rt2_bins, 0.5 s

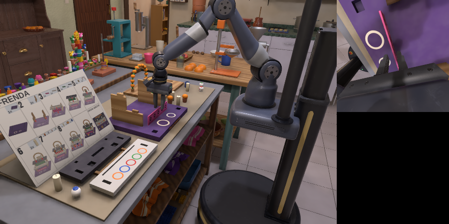R 483 272 91, 0 0 -100, 100 3 0, 24. Base. Camera -22 1249 595, 38 -82 -44, -90 -44 4

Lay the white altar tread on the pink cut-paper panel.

0 110 166 149 127 128 127 148 128 128 128
